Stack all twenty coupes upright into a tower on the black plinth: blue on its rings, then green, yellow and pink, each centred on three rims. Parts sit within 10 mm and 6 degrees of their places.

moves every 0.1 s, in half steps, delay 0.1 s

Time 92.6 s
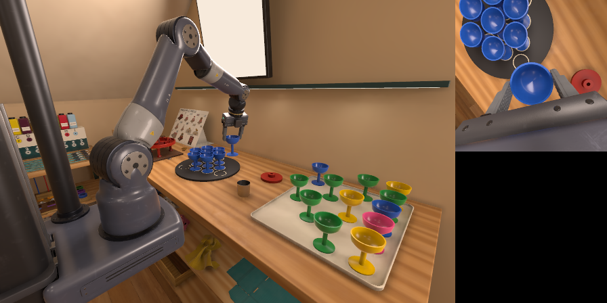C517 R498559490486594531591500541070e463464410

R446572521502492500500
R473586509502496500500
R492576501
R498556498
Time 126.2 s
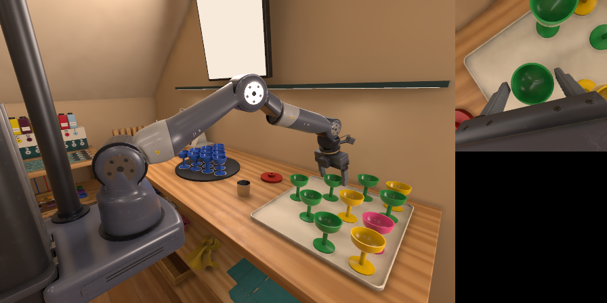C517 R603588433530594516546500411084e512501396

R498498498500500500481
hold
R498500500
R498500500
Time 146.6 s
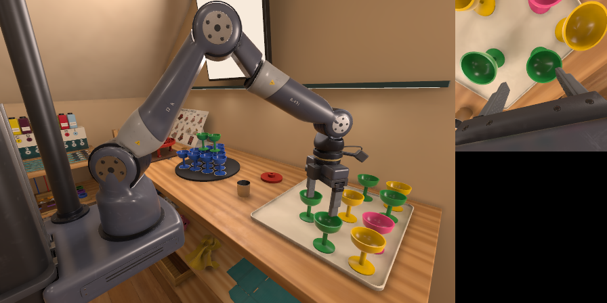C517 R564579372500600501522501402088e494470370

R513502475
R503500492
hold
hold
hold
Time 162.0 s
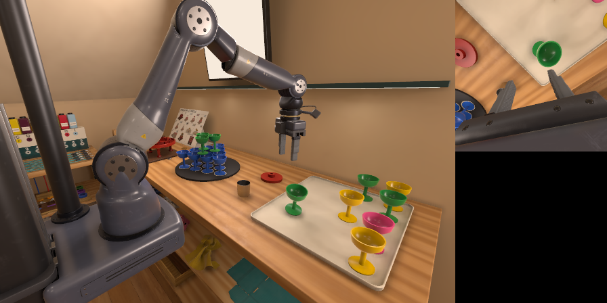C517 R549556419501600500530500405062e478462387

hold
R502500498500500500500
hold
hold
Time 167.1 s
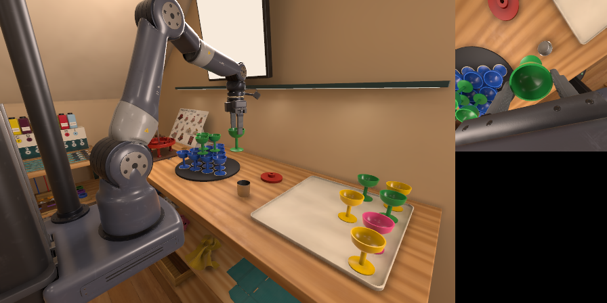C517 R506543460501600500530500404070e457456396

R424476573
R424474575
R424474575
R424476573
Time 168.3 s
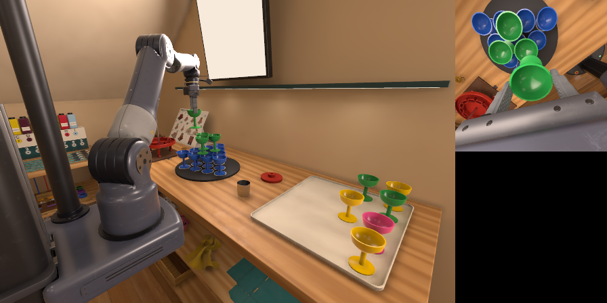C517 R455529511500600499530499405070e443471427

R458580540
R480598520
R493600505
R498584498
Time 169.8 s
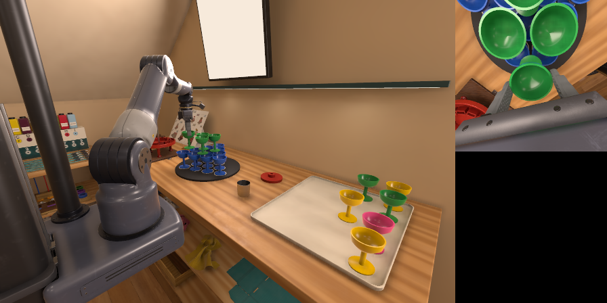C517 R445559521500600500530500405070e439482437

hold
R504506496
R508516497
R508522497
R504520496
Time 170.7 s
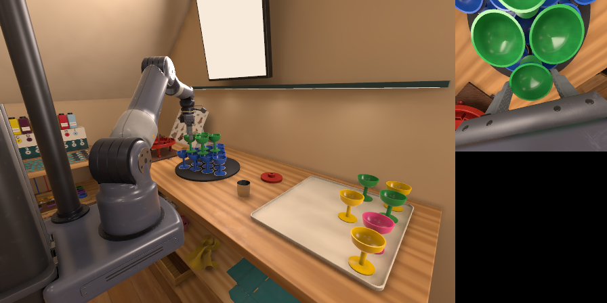C517 R446564520500600500530500405075e440483438

hold
hold
hold
R502476496
R509452495498498500500
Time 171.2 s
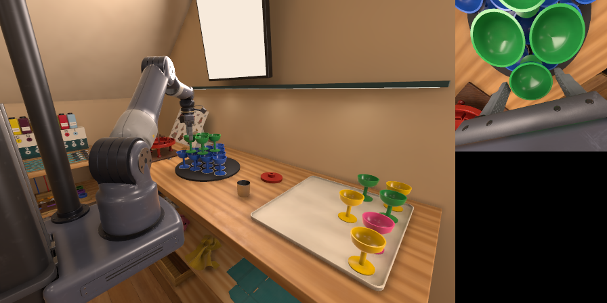C517 R446564520500600500530500405084e440483438

R534440485500500498500
R563444474500502496503
R586460465503502492500
R594484461503502490500
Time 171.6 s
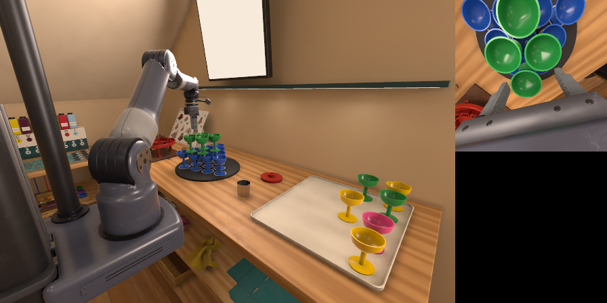C517 R456552517502600500529500404087e443479434

R597500460503502490500
R601510460503502490500
R599514460503502488500
R599518460503504488500
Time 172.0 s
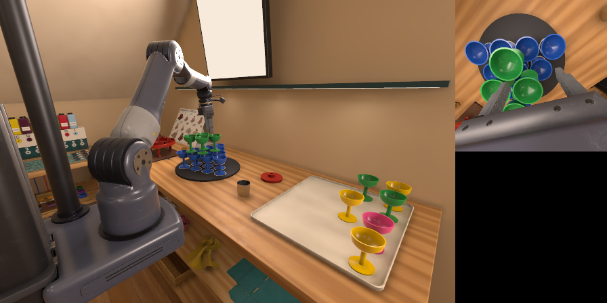C517 R478553509509600503528500404087e450474428

R599516460503504488500
R601516460503502486500
R601518460504502484500
R597518460504504484500
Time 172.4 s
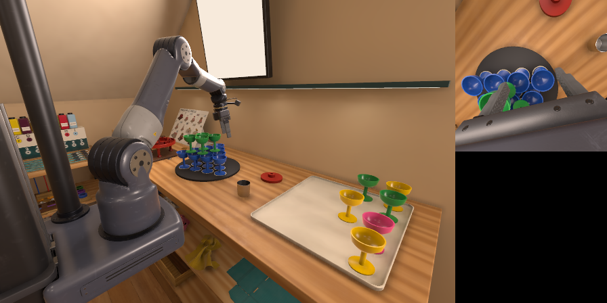C517 R500557500519598505526500403087e457472423

R597516460504504484500
R599516460504504484500
R601518460504504484500
R601518460504504484500
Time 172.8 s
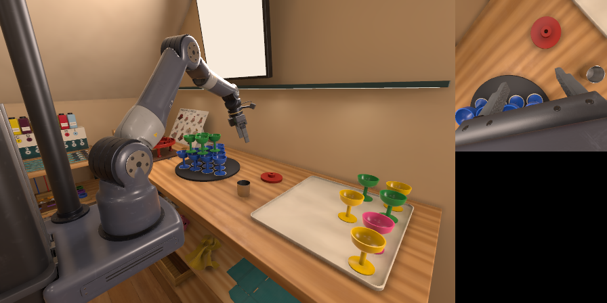C517 R521561492530595507523500403087e464472420

R599518460504504484500
R599516460504504484500
R599516460504504484500
R599516460504504484500
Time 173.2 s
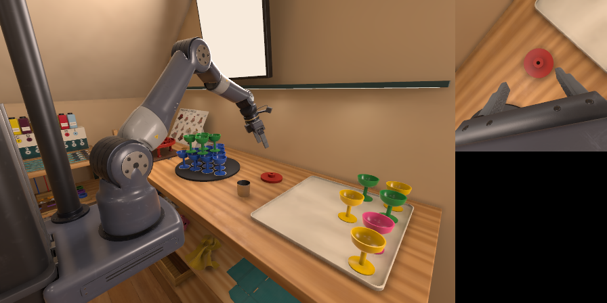C517 R546566483542590508520500402087e474476418

R599516460502504484500
R599516460501504486500
R598516462503504486500
R597516460503502486500
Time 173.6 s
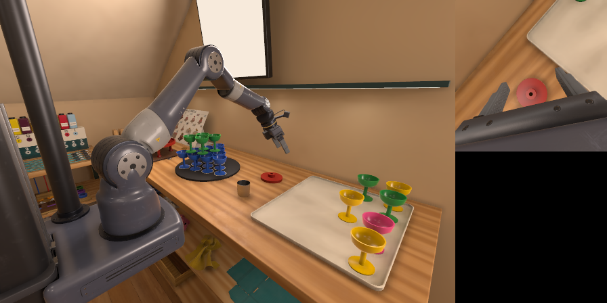C517 R566570476550586508517499401087e482480417

R597516460501502486500
R596516462501504486500
R598518462503504488500
R599516460503502488500
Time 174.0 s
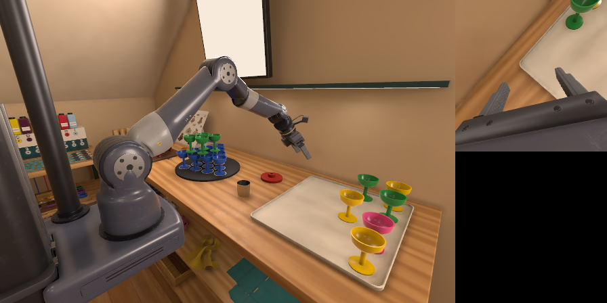C517 R587574467558581508515499401087e492488415

R597516460501502490500
R590516463501502490500
R571512471
R550506479500500496500
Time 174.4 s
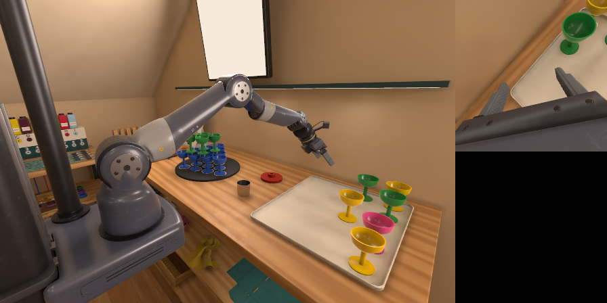C517 R608578459564577508513499401087e503500412

R527502489500500496500
hold
hold
hold
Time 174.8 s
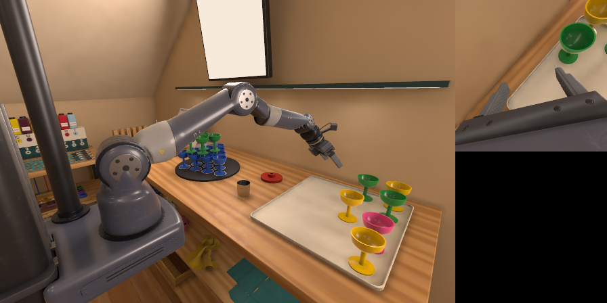C517 R613579457565575508513499401087e506506410

hold
hold
R496498500
R496498502
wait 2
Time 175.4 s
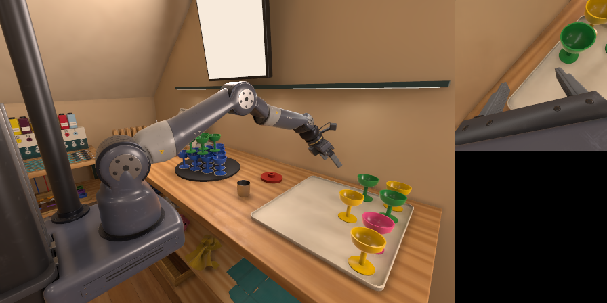C517 R613579458565575508513499401087e506506411

hold
B500499500
B500491500
B500477500
R503500494 B500462500
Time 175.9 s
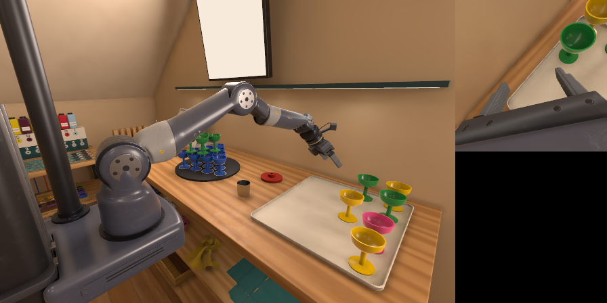C517 R614579456565575508513499401087e509506407

B500452500
B500447500
B500448500
B500455500
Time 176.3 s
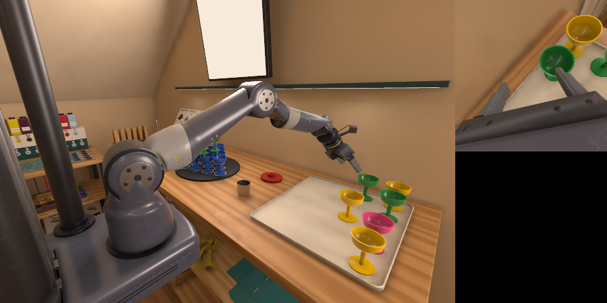C517 R627579442565575508513499401087e520506395

B500468500
B500485500
hold
hold
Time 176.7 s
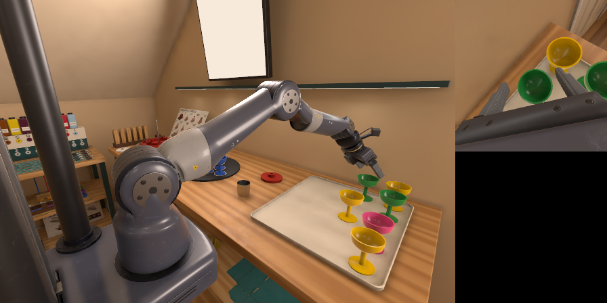C517 R637579432565576508513500401087e530506385

hold
hold
R505514494
R507530493502500500500
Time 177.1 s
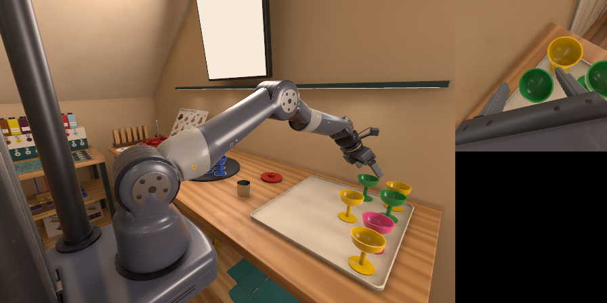C517 R636579432565575508513499401087e530506385

R507538495
R502532496500500500497
R500520498
R498510498
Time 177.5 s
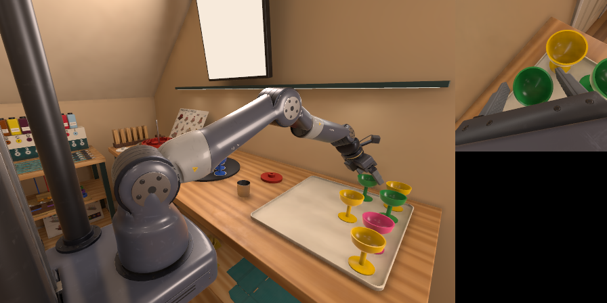C517 R638586431565576509513500401085e532510385

hold
hold
hold
R498498498500500500481
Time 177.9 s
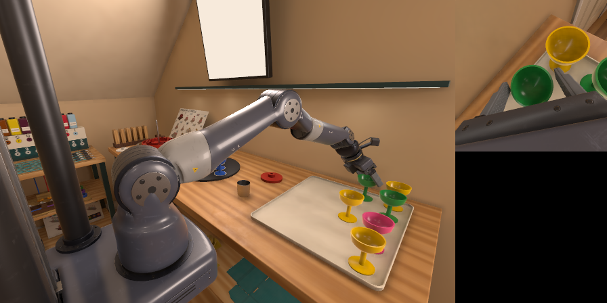C517 R638588431565576508513500401084e532511385

hold
hold
hold
hold
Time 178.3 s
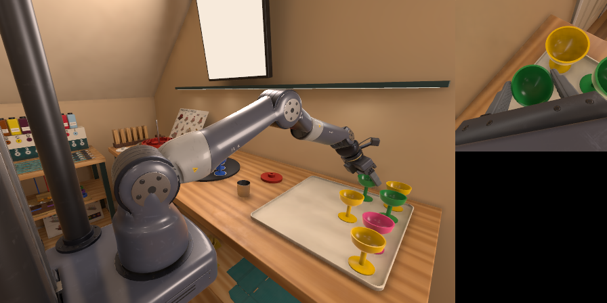C517 R638588431565576508513500401070e532511385

R500500500500500500493
R500500500500500500504
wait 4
R496476500502500500500
R492450501
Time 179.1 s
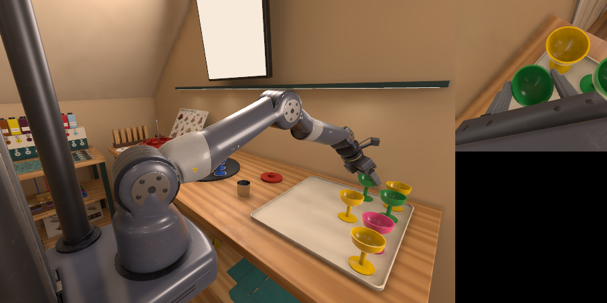C517 R638588431565576508513500401070e532512385

R479422510
R463414524500498500500
R442426540500494500500
R424450553500490500500
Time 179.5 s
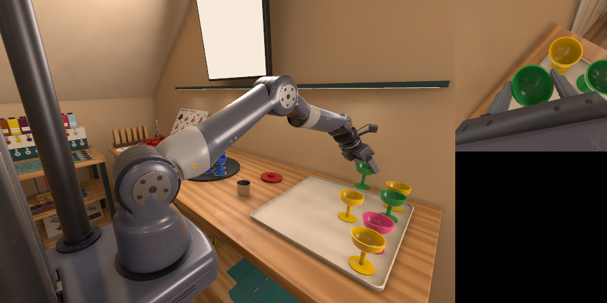C517 R634574434565575509514500401070e528501385

R415464562500486500500
R413472562500486500500
R411476561500484500500
R411476563500482500500
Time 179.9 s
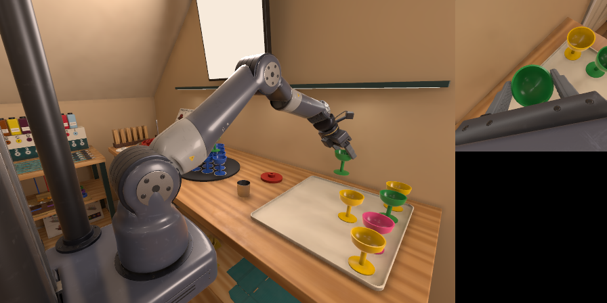C517 R616565447564575515523500403070e517489388

R411476561500482500500
R411476561500482502500
R411476561500480502500
R411476563500478500500
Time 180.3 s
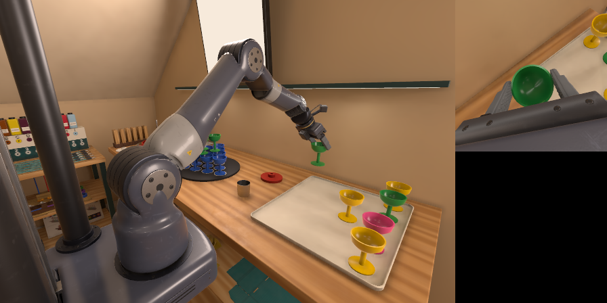C517 R594559463561576525538500407070e504480392

R411476563500478500500
R411476563502478500500
R411476561502478500500
R411476561500478500500
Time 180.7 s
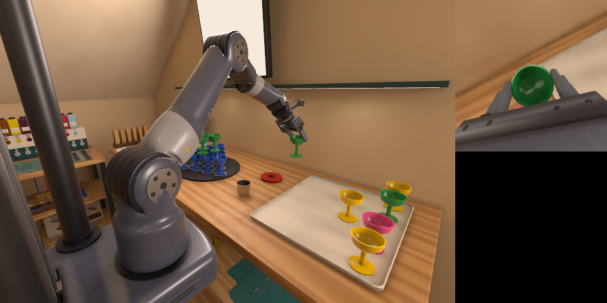C517 R577555476557575534551500414070e497476393

R411476561500478502500
R411476561500476502500
R411476561500476500500
R411474563500476500500
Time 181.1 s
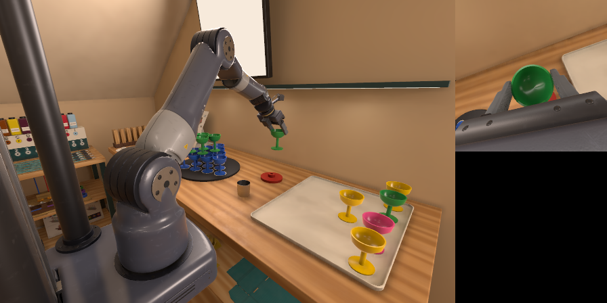C517 R558550490550576543565500424070e489474396

R411474563502478500500
R411476561502478500500
R411476561500478500500
R411474561500478500500
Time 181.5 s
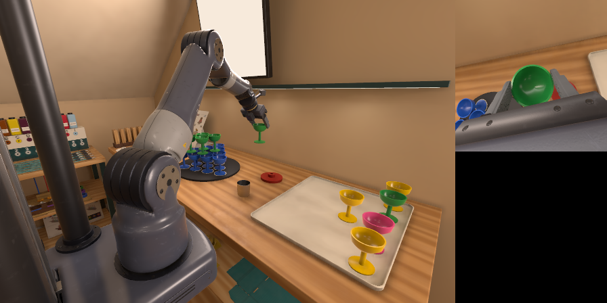C517 R538545504542575551577500436070e482474400

R411474561500478500500
R412474559500480500500
R411476561502480500500
R411474561502482502500
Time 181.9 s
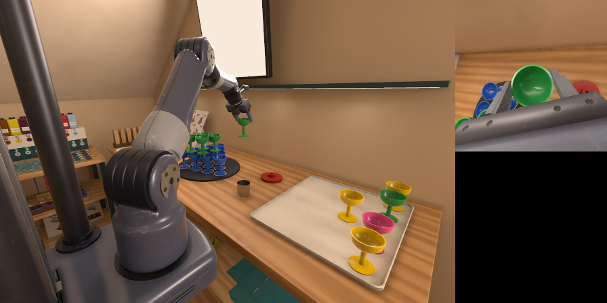C517 R516540520533576557587500451070e475479407

R411474561500484502500
R412474559500484500500
R411478561502484500500
R416486560502486500500
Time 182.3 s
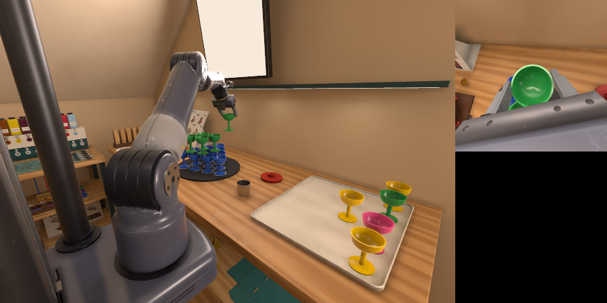C517 R499535532526576560592500461070e470486413

R424516553502490500500
R437550544502492500500
R463580524
R487592507
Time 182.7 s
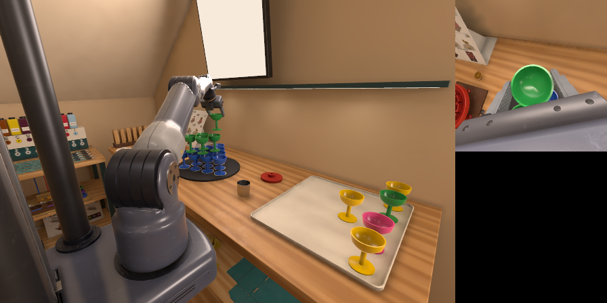C517 R482539545520576562595500468070e464502424

R498578498
R500558496500498500500
R500528496
R500506496
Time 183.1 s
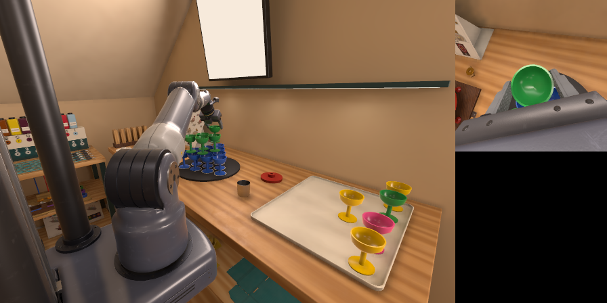C517 R480557546520575563595501469070e463504424

hold
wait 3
R500498496
R501498494
hold
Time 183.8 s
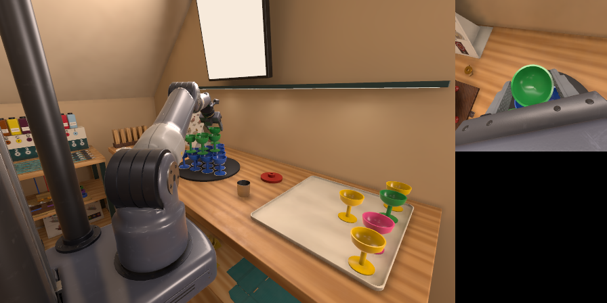C517 R480558546519576563595501470070e463504425

R500496496
hold
hold
R499506494
R495516491
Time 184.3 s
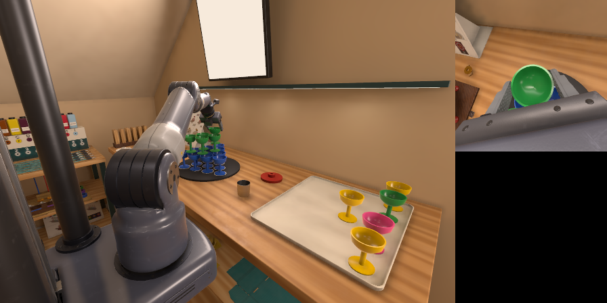C517 R480558546519576563595501470070e463504424

R495520491
R497518494
R498512496
R500506496500500500514
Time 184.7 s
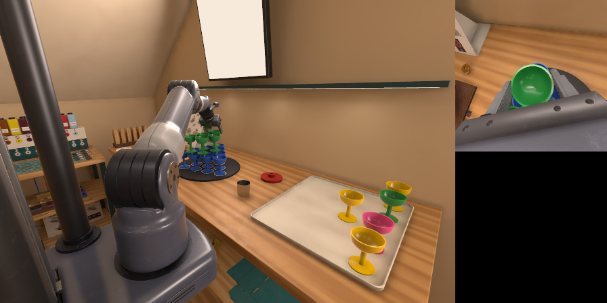C517 R480562545519575563595501470070e463503424

R500500496
hold
hold
hold
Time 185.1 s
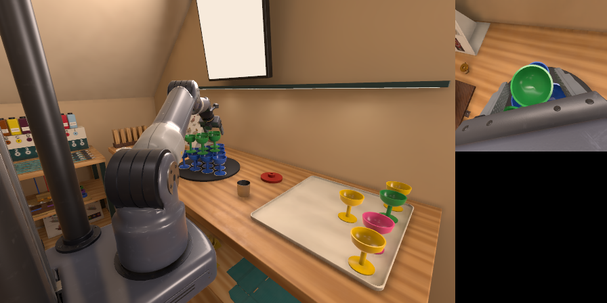C517 R480563544520576563595501470084e463503424

hold
R500476496
R507452493500502498500
R527438473
R547440453500502500503
R565456434498504502500
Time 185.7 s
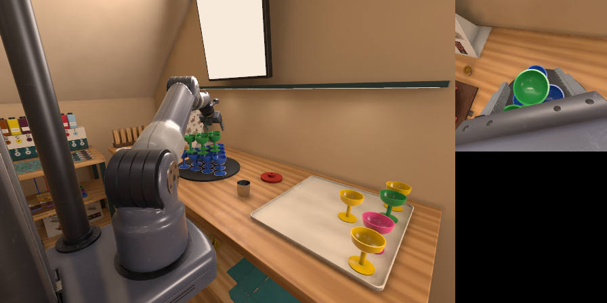C517 R482556542521575562595500469084e464498422

R574482427496506502500
R578498425498508500500
R578506423498508500500
R578512423496508502500
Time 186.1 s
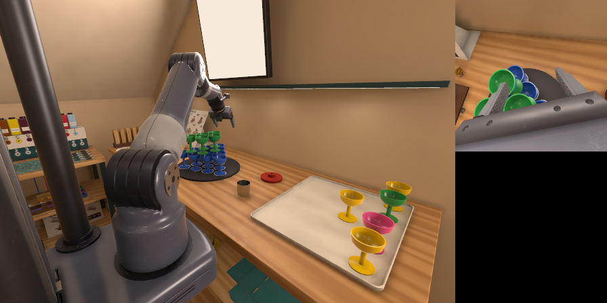C517 R498550528523576561594500465087e470483411

R578514423496508502500
R578516423498508502500
R576514425498508502500
R578514425496510502500
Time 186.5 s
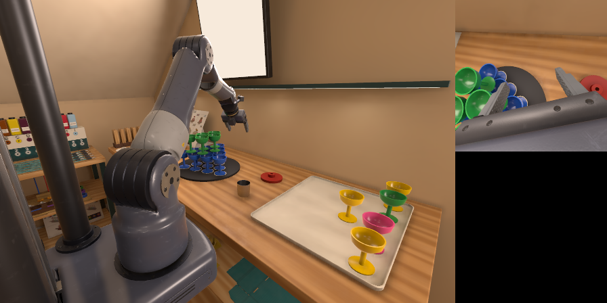C517 R515554512525578558591500459087e477475403

R578514423496510502500
R578514425496510502500
R578516425496510502500
R578516423496512502500
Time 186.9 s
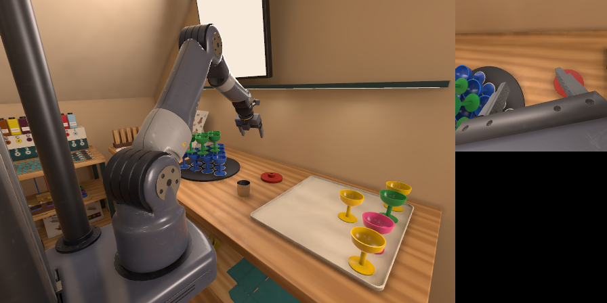C517 R532557496528580554588500453087e483471396

R578514423496512502500
R578514423496512502500
R578516423496510502500
R578514425498510502500
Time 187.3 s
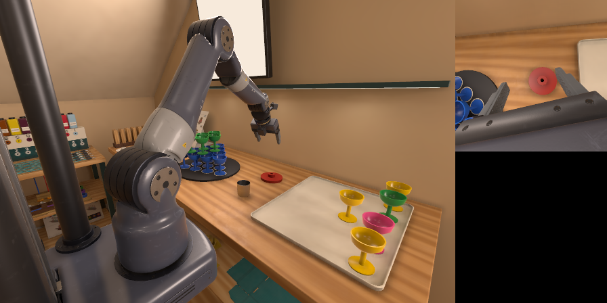C517 R551561478532582548583500445087e492469388

R578514425498512502500
R578516423496512502500
R576516425496510502500
R578514425496512502500
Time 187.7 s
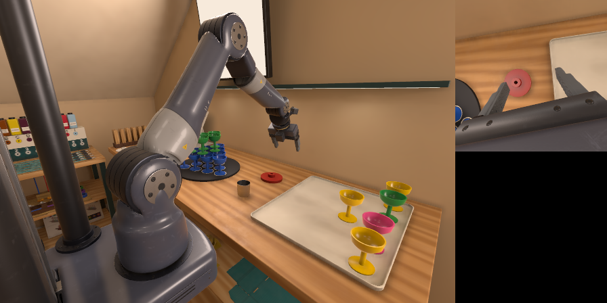C517 R569565461534583543579500438087e500470383

R576514425496512502500
R576516423498510504500
R576514425498510502500
R578514425498510502500
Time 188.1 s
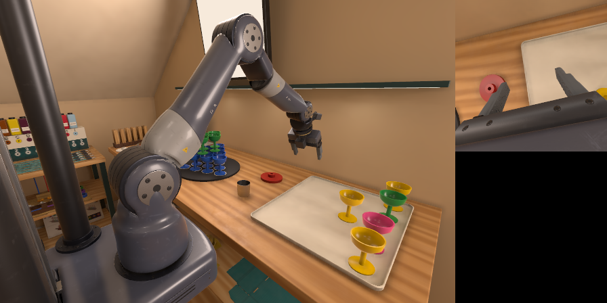C517 R586569445536585539573500432087e509474378

R576514425498510502500
R576516425498510502500
R576514425496510502500
R578514425498510502500
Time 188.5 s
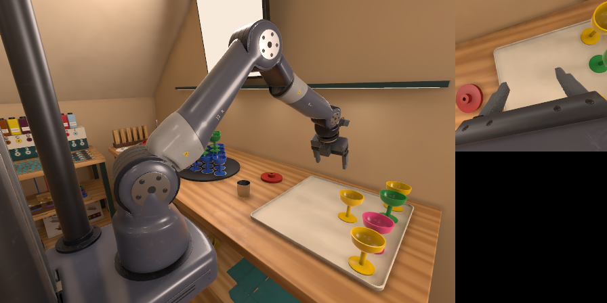C517 R601572432537586535569500428087e516477374

R576516427498508502500
R576516425498508502500
R576514425498508502500
R574514427498506500500
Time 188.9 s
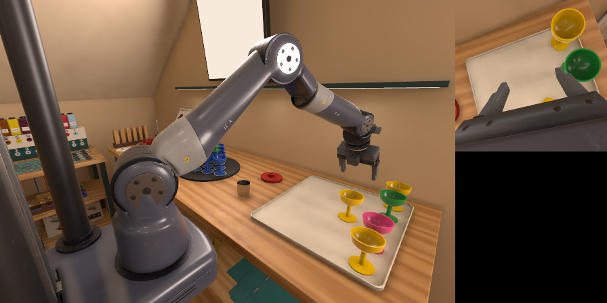C517 R618576416537587531564500423087e526485368

R572514429498506500500
R558510444
R540506460500504500500
R518502480500502500500
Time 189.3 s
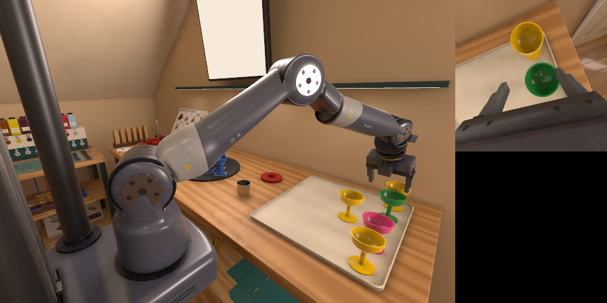C517 R634579400537588529561500421087e536497362

R505500492
hold
hold
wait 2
R496498502
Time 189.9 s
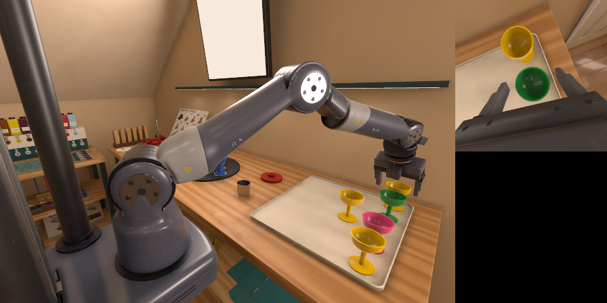C517 R636579398538588528561500420087e537498361

hold
hold
hold
R498514502
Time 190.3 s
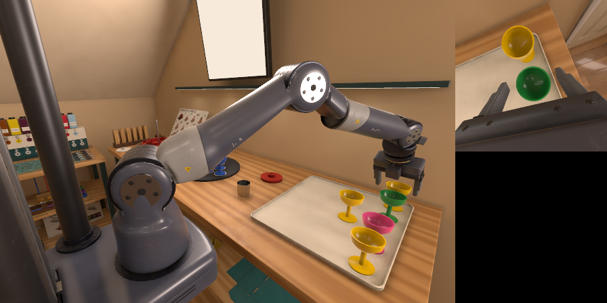C517 R636579399538588528561500420087e536498361

R496530502
R496536502
R498530500500500500497
R498520498
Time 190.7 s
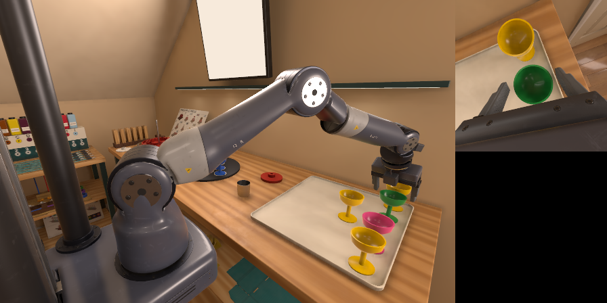C517 R635586399537588528561500420086e537500362

R498508498
R498502500
R498500500
hold
